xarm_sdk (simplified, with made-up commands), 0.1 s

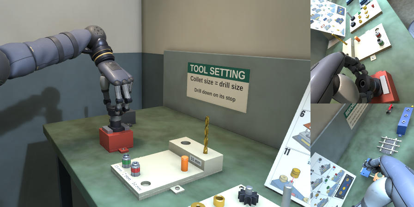R 469 -228 1219, 65 38 -66, 18 -92 -35, 96, tips 15 -12 123, 21 106 124, 4 106 125, -13 107 122, -28 104 102. L 487 521 975, 3 1 -100, -21 98 1, 34, tips 16 -20 124, 25 -68 125, 5 -69 125, -10 -43 56, -22 -42 51. Camera 172 -139 1169, 55 80 -24, 82 -57 1
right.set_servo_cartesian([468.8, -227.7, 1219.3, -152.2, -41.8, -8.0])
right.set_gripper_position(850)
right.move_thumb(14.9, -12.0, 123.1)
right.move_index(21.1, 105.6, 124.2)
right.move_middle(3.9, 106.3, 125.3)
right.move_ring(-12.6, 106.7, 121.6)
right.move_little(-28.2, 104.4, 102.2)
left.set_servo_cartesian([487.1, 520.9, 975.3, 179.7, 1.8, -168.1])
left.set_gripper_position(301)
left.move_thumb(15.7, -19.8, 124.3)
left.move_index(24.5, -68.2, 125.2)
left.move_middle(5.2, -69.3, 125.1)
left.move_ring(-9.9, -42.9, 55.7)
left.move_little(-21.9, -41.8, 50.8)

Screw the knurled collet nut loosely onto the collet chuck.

right.set_servo_cartesian([470.1, -227.4, 1218.9, -152.2, -41.7, -8.0])
left.set_servo_cartesian([487.1, 520.8, 973.1, 179.7, 1.1, -192.1])
left.set_gripper_position(171)
left.move_thumb(14.1, -37.9, 120.3)
left.move_index(22.6, -62.3, 123.4)
left.move_middle(5.3, -60.1, 122.1)
left.move_ring(-10.0, -43.2, 55.6)
left.move_little(-21.5, -41.7, 50.8)
